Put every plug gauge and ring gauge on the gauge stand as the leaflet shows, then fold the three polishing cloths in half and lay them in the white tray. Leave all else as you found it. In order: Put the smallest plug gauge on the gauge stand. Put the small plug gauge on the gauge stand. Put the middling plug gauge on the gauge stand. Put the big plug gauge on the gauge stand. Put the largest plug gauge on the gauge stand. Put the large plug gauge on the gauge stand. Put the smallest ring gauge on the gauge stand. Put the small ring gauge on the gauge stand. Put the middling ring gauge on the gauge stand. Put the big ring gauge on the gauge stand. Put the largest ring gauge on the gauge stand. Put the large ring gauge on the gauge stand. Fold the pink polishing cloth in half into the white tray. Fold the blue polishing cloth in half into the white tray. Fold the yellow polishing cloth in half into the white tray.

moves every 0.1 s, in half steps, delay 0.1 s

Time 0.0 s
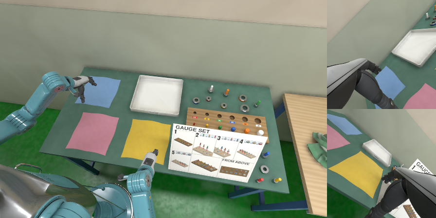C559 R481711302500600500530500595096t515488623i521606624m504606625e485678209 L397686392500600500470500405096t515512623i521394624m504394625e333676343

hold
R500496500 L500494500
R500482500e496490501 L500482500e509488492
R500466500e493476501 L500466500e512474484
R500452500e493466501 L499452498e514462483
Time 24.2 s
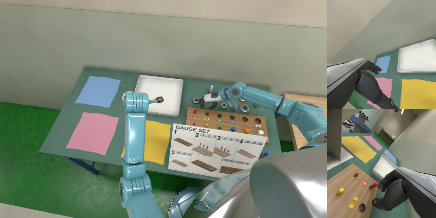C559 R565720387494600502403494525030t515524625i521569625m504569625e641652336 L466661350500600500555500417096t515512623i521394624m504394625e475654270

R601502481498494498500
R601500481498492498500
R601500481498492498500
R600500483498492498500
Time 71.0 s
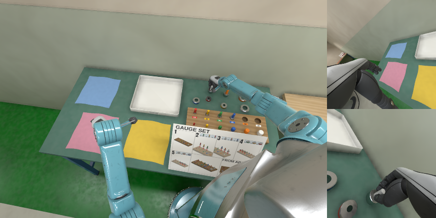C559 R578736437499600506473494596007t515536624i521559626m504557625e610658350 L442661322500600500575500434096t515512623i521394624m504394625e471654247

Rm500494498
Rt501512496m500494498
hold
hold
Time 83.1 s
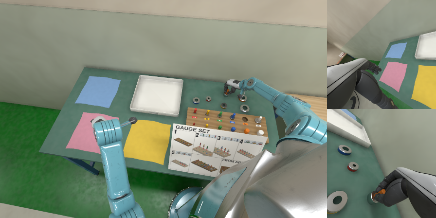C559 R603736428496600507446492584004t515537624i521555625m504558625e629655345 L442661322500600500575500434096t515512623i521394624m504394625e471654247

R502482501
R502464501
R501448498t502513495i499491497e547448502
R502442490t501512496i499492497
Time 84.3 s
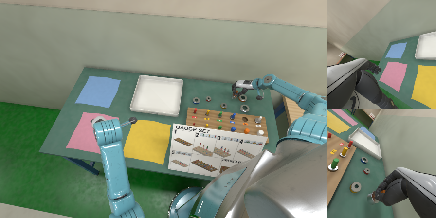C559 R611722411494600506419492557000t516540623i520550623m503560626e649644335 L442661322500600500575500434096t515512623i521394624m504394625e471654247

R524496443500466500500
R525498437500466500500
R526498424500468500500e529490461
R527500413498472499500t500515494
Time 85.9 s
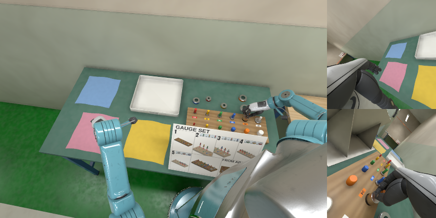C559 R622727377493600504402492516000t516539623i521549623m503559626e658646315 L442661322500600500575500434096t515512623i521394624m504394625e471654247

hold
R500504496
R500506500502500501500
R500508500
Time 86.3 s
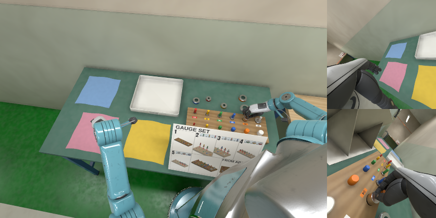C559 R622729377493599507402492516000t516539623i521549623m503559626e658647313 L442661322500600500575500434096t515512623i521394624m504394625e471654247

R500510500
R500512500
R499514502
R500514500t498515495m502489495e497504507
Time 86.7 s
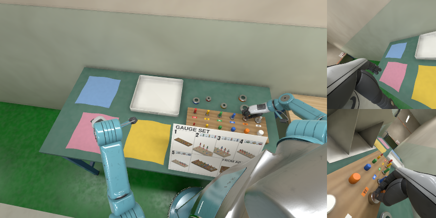C559 R622731377492599507402491516000t516539623i521549623m503559626e657649313 L442661322500600500575500434096t515512623i521394624m504394625e471654247

R501510498
R500504500
hold
R500500500
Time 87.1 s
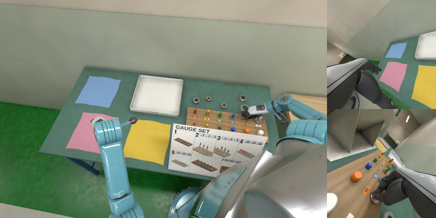C559 R622733377492599507402491516000t515539624i521548623m504560626e657649314 L442661322500600500575500434096t515512623i521394624m504394625e471654247

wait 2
R500502500t499508497i500496498m500494497
Rt500499500i500499500m500499500
Ri500501500m500501500
Rt500499500i500502500m500502500
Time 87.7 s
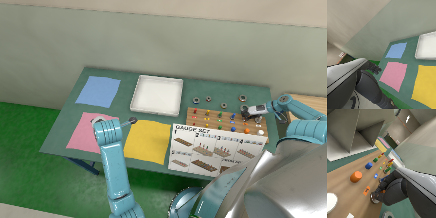C559 R622733377492599507402491516003t515537624i521549623m504561626e657649314 L442661322500600500575500434096t515512623i521394624m504394625e471654247

Rt500498500i500503500m500502500
Rt500497500i500503500m500502500
Rt500491500i500513501m500507499
Rt500489500i500520501m500509499
Ri500517501m500506499
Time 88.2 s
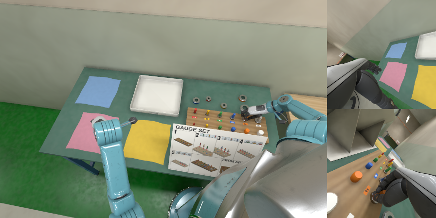C559 R622733377492599507402491516015t515532624i521558624m504566626e657649314 L442661322500600500575500434096t515512623i521394624m504394625e471654247

Ri500508501m500501500
Ri500501501m500499500
Rt500499500
hold
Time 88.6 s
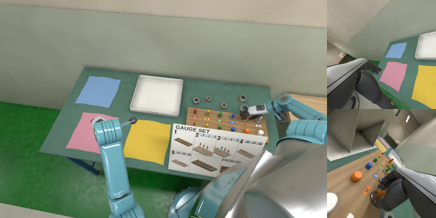C559 R622733377492599507402491516029t515525624i521569625m504569625e657649314 L442661322500600500575500434096t515512623i521394624m504394625e471654247

hold
R500480500t500499500
R499462502t500496500i500503500m500503500
R492448507498502499500t500491500i500509500m500509500
R483446518498506499500t500491500i500510500m500509500
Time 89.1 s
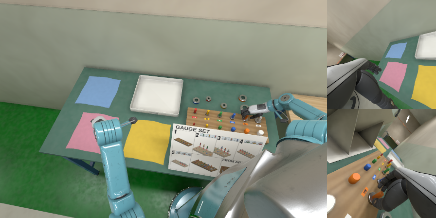C559 R622728377493599507402492516033t515523624i521571625m504571625e659645313 L442661322500600500575500434096t515512623i521394624m504394625e471654247

R465462541495512497500t500493500i500507500
R447484562494518495500m500503500e487482560
R435496574492524494500e476482579
R429500577492526494500e466484583
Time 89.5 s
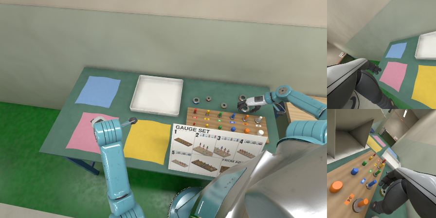C559 R613721387496600504404495527049t515515624i521579625m504579625e658640324 L442661322500600500575500434096t515512623i521394624m504394625e471654247

R426504574494526495500e458490582
R426508569495528496500e452494575
R427512563499532497500e453496564
R426516560500536500500e449506553
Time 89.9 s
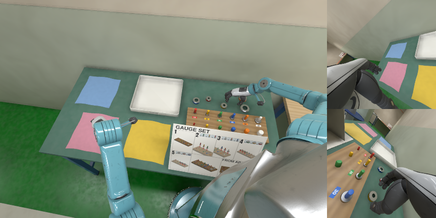C559 R598723402500600499411501546050t515514624i521579625m504579625e648639341 L442661322500600500575500434096t515512623i521394624m504394625e471654247

R426522556500538500500e443524542
R422524554502538501500
R425524549502534501500
R434524542502530501500
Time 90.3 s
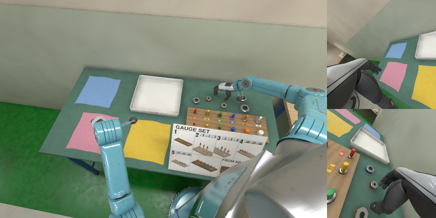C559 R582727414501600500426501568050t515514624i521579625m504579625e635646348 L442661322500600500575500434096t515512623i521394624m504394625e471654247

R451528530500522500500
R469534519500514500500
R485540509500508500500
R492544503
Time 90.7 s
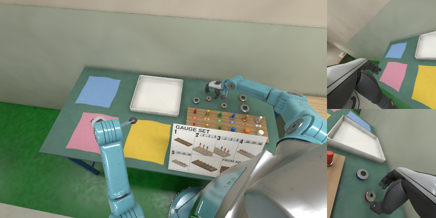C559 R573733420501600499437501578050t515514624i521579625m504579625e623654349 L442661322500600500575500434096t515512623i521394624m504394625e471654247

R497546501
R498544499
R500536500
R500524500
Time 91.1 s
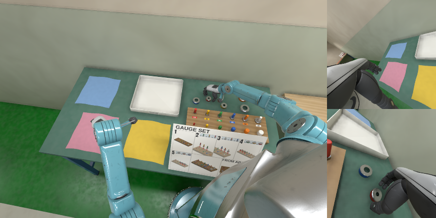C559 R572743420500600499437501578050t515514624i521579625m504579625e616659348 L442661322500600500575500434096t515512623i521394624m504394625e471654247

hold
R500504500
hold
hold
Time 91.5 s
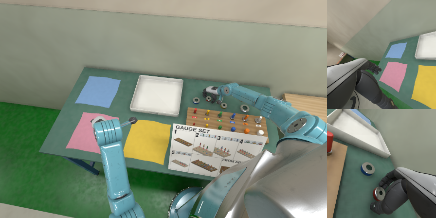C559 R572745420500600500437500578050t515514624i521579625m504579625e615659348 L442661322500600500575500434096t515512623i521394624m504394625e471654247

Rt500504500i500497500m500497500
Rt500506500i500495500m500495500
R501502498500500500500
Rt500504500i500495500m500495500
Rt500503500i500495500m500495500
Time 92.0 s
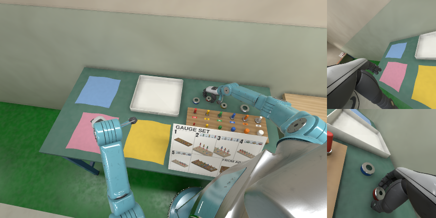C559 R572745420500600500437500578041t515519624i521576625m504575625e615659348 L442661322500600500575500434096t515512623i521394624m504394625e471654247

Rt500503500m500495500
R502502501t500503500i500495500m500495500
Rt500503500i500495500m500501500
Rt500504500i500495500m500502500
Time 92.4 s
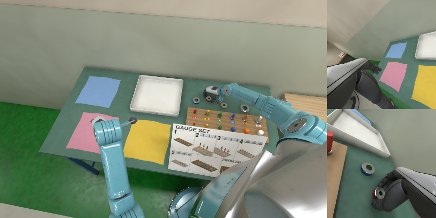C559 R572745420500600500437500578034t515522624i521573626m504570625e615659348 L442661322500600500575500434096t515512623i521394624m504394625e471654247

R501502498t500499500i500494500
Ri500493500
Ri500493500
Rt500503500i500496499m500499500
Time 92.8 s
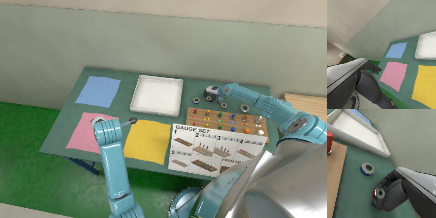C559 R572745420500600500438500578034t515522624i521569626m504572625e615659348 L442661322500600500575500434096t515512623i521394624m504394625e471654247

Rt501510498i500493497m500497499
Rt501516497i499490497m500495499
Rt501515497i499489497m500495499
Rt501514497i499488497m500495499
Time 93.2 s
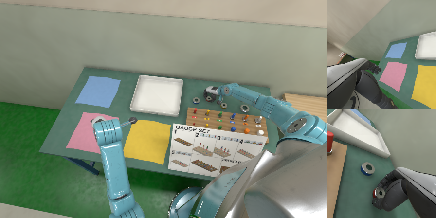C559 R572745420500600500438500578029t515526624i521568625m504570625e615659348 L442661322500600500575500434096t515512623i521394624m504394625e471654247

Ri500487497
hold
hold
R500484500
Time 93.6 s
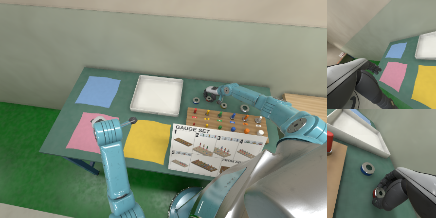C559 R572745420500600500438500578028t515525624i522568626m504570625e615659348 L442661322500600500575500434096t515512623i521394624m504394625e471654247

R500464500
R499442502t501513497i499490497
R500430500t501510498i499492498m500497499
R496422494t501512497i499491498
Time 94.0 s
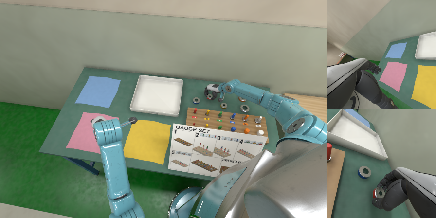C559 R573734420501600500438500578028t515525624i522567626m504569625e624654348 L442661322500600500575500434096t515512623i521394624m504394625e471654247

R491426485499498502500t501514497i499490498m500496499
R488444474499486502500t501515496i499489497
R485466466500474500500
R479482459500466500500
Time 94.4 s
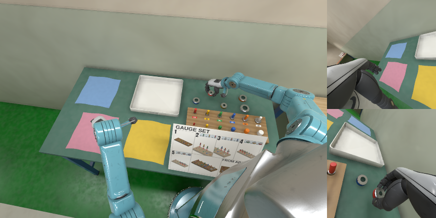C559 R570722415500600500430500572028t515525624i522567626m504569625e632647349 L442661322500600500575500434096t515512623i521394624m504394625e471654247

R474490452500464500500t502515496
R472492447500464500500
R473496444497462501500
R473496444497462501500
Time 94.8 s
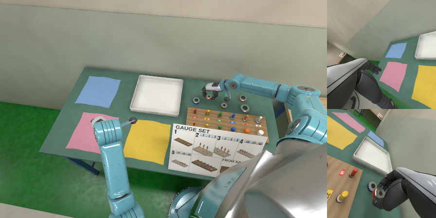C559 R565721404500600500414500550028t515525624i522568626m504570625e634644350 L442661322500600500575500434096t515512623i521394624m504394625e471654247

R472498445500464500500
R470498446500464500500
R468500445500462500500
R465502442499462502500
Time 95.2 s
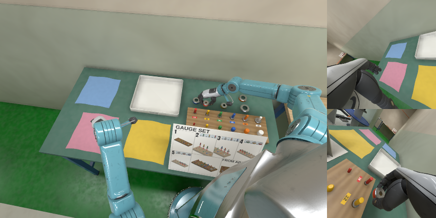C559 R559721394500600500404500528028t515525624i522568626m504570625e635643349 L442661322500600500575500434096t515512623i521394624m504394625e471654247

R462506438499464502500
R461510436498464499500
R459512437498464499500
R458512439500464500500
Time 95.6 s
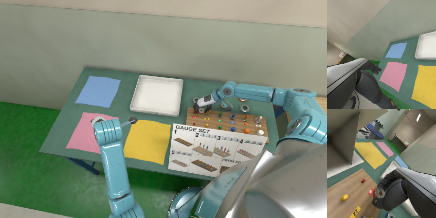C559 R550723379500600500400500498028t515525624i522568626m504569625e631648349 L442661322500600500575500434096t515512623i521394624m504394625e471654247

R460514444500468500500
R470520455500474500500
R480524471500482500500
R491526485
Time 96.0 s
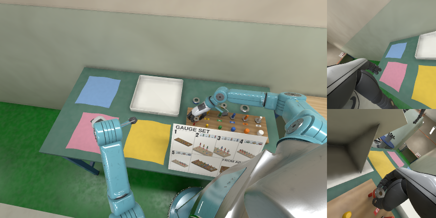C559 R543727370500600500402500478028t515525624i522568626m504570625e626653348 L442661322500600500575500434096t515512623i521394624m504394625e471654247

R498524495
R500514500
hold
hold
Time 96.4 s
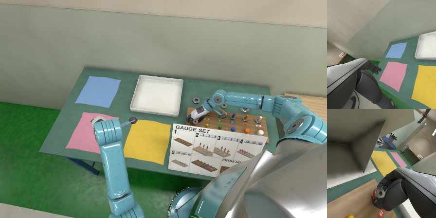C559 R543730369500600500402500478028t515525624i522568626m504570625e624655347 L442661322500600500575500434096t515512623i521394624m504394625e471654247

hold
R500502500m501495498
R498504499502500501500
R498504499
R501506498
R500508500
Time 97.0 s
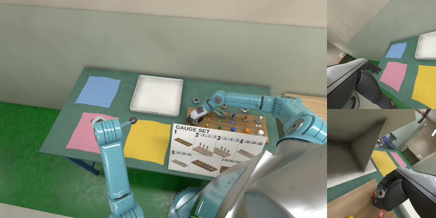C559 R543731369500600501402500478028t515525624i522567626m504569625e624656347 L442661322500600500575500434096t515512623i521394624m504394625e471654247

R500510500
R500512500
R500516500
R500518500
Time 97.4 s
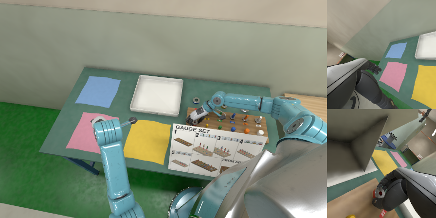C559 R543733369500600501402500478028t515525624i522567626m504569625e623657346 L442661322500600500575500434096t515512623i521394624m504394625e471654247

R500516500
R500510500
hold
R500502500
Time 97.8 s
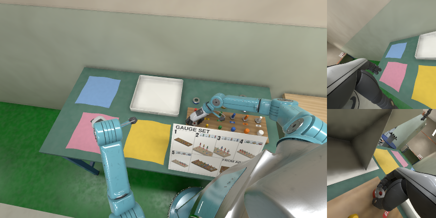C559 R543736369500600501402500478028t515525624i522567626m504569625e622659345 L442661322500600500575500434096t515512623i521394624m504394625e471654247

R500504500
hold
hold
hold
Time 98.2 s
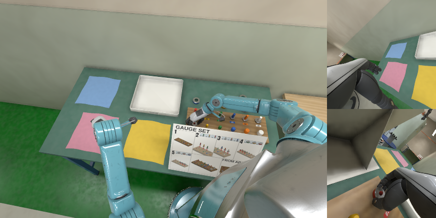C559 R543737369500600501402500478028t515525624i522567626m504569625e622659345 L442661322500600500575500434096t515512623i521394624m504394625e471654247

Rt501508498i499495498m500498499
Rt500501500i500499500m500499500
Rt500499500i500501500m500501500
Rt500499500i500501500m500502500
Rt500498500i500502500m500502500
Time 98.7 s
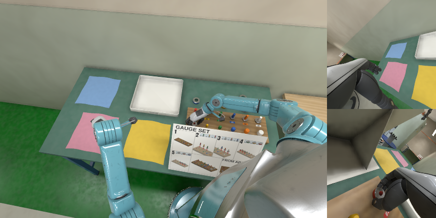C559 R543737369500600501402500478031t515523624i522569626m504570625e622659345 L442661322500600500575500434096t515512623i521394624m504394625e471654247

Rt500498500i500503500m500503500
Rt500493500i500509500m500507500
Ri500507500m500505500
Rt500496500
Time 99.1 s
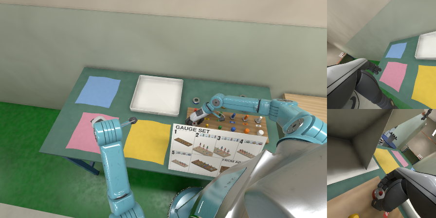C559 R543737369500600501402500478041t515519624i522575626m504576625e622659345 L442661322500600500575500434096t515512623i521394624m504394625e471654247

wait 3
Ri499500500
hold
hold
R498482499i500499500
R500462500
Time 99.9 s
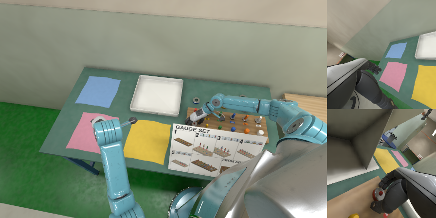C559 R543736369500600501402500478046t515516624i521577626m504577625e622658345 L442661322500600500575500434096t515512623i521394624m504394625e471654247

R502446501
R507442503t500498500i500503500m500503500
R526450516500510500500t500496500i500504500m500504500
R547466531498520499500i500504500
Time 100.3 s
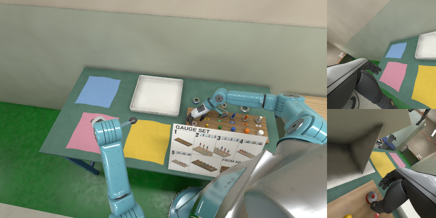C559 R545724370500600501402500481049t515515624i521579626m504579625e628651348 L442661322500600500575500434096t515512623i521394624m504394625e471654247

R570480544497526501500m500502500e549446507
R582488551499530502500
R586492557500532500500
R584496557498534499500
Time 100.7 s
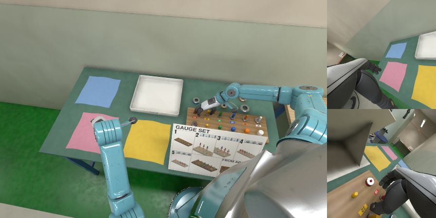C559 R561721381500600500400500502053t515513624i521581626m504581625e639640349 L442661322500600500575500434096t515512623i521394624m504394625e471654247

R580500555500534500500
R577504553500536500500
R569506550500536500500
R566508548501536498500
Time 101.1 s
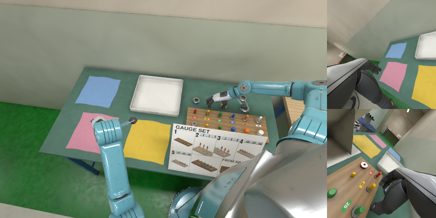C559 R577721392499600500404499528053t515513624i521581626m504581625e644633348 L442661322500600500575500434096t515512623i521394624m504394625e471654247

R563512549501536498500
R561512548500536500500
R556514541500534500500
R546518534501528498500
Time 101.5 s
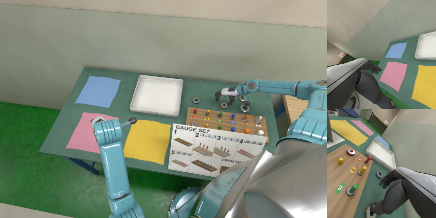C559 R590724402499600499414500552053t515513624i521581626m504581625e646632346 L442661322500600500575500434096t515512623i521394624m504394625e471654247

R532524526501520498500
R521530516500512500500
R512538508500506500500
R506542505
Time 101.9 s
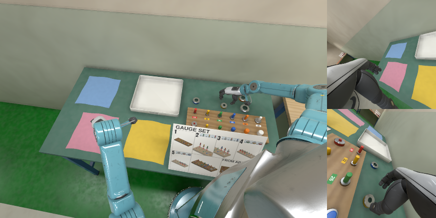C559 R596730406499600499420500561053t515513624i521581626m504581625e644639344 L442661322500600500575500434096t515512623i521394624m504394625e471654247

R501544503
R500546500
R500546500
R500542500
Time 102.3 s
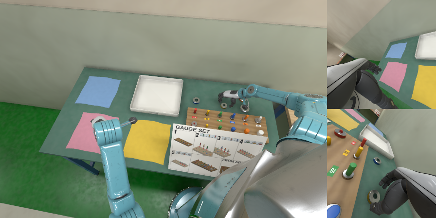C559 R596740406500600499420500561053t515513624i521581626m504581625e639649341 L442661322500600500575500434096t515512623i521394624m504394625e471654247

R498532499
R500522500
hold
hold
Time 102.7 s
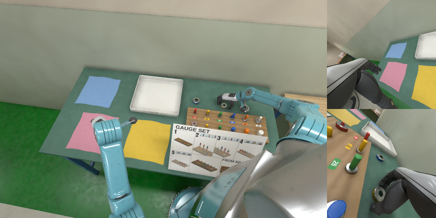C559 R596745406500600500420500561053t515513624i521581626m504581625e636654340 L442661322500600500575500434096t515512623i521394624m504394625e471654247

hold
R502502501t501502500i500498500m500498500
R503504499t501504500m500499500
Rt501510499i500494499m500497499
Rt501515498i500490499m500496499
